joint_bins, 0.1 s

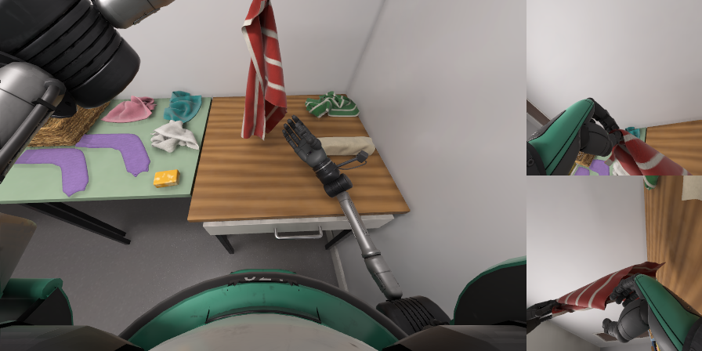R joints 3 10 -9 91 142 -40 15, 510 -94 1020, 16 65 75, 94 13 -31, 36, tips 15 22 124, 21 72 125, 4 72 125, -12 73 122, -27 75 109. L joints 102 2 -71 72 22 -110 77, 606 1 1268, 40 24 -88, -75 -46 -47, 0, tips 15 -43 122, 16 -58 125, 5 -55 125, -12 -50 121, -28 -52 109. Torso joints 304. Base. Head 0 52. Camera 103 0 1348, 57 0 -82, 0 -100 0

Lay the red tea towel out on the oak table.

130 136 120 127 145 131 117 95 128 128 128 128 128 128 128 128 128 128 128 128 128 128 128 128 128 128 128 128 128 128 0 128 128 128 128 128 128 128 128 128 128 128 128 128 128 128 129 128 128 128 128 128
